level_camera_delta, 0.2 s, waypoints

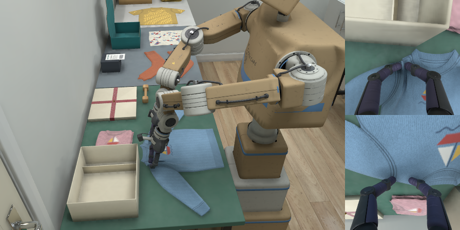R -107 877 1011, -31 95 2, -7 0 -100, 28, tips 0 -23 146, 0 21 146. L -97 879 843, -30 95 -6, -19 0 98, 6, tips 0 13 143, 0 -10 143. Base. Camera 1694, -1 60 80, 100 1 0

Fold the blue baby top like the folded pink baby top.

R499501497500500500473t500513496i500481493 L499500503500500500517t500508502i500490503 B500500500
